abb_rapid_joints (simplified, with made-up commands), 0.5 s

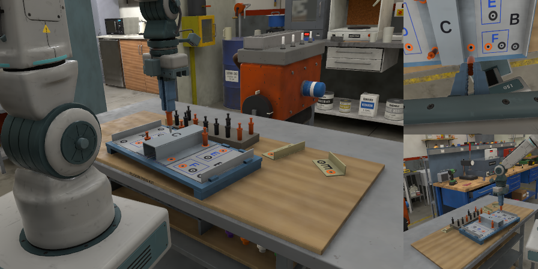R joints 3 -2 1 132 0 51 17, 376 -8 1046, 0 0 -100, -33 -95 0, 8. Torso joints 528. Camera -271 -437 1254, 83 44 -35, 45 -89 -5
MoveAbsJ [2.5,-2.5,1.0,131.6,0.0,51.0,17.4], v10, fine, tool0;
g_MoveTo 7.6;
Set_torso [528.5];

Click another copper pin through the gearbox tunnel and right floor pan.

MoveAbsJ [2.4,3.2,1.1,137.2,0.0,39.9,17.8], v150, fine, tool0;
g_MoveTo 0.0;
